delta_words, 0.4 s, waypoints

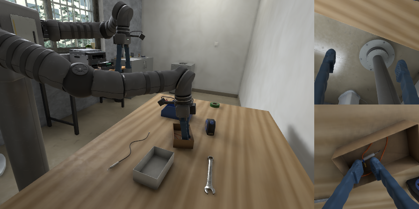R 140 372 618, 17 98 3, 26 -8 96, 16. L -164 141 882, 0 100 0, -19 0 -98, 124. Camera 398, 2 35 94, 100 -5 0

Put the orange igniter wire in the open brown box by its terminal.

R left 2 up 18 close 3
